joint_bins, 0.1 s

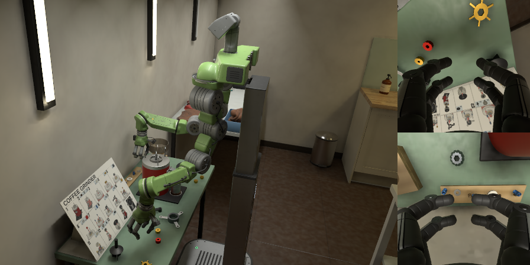R joints -10 5 30 64 139 119 59, 529 -122 848, 3 0 -100, 0 100 0, 24, tips 19 -21 130, 18 19 130, -18 19 130, -18 -20 130. L joints 67 -25 49 74 150 122 -47, 260 483 840, 19 -11 -98, 49 87 0, 38, tips 19 27 146, 18 -27 147, -18 -27 147, -18 26 147. Torso joints 788. Base. Camera -216 1537 1811, 21 -89 -40, -96 -26 7

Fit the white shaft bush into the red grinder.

126 133 123 124 131 122 134 50 128 128 128 128 128 128 128 128 128 128 128 128 128 128 128 128 128 128 128 77 128 128 128 128 128 128 128 128 128 128 128 128 128 128 128 128
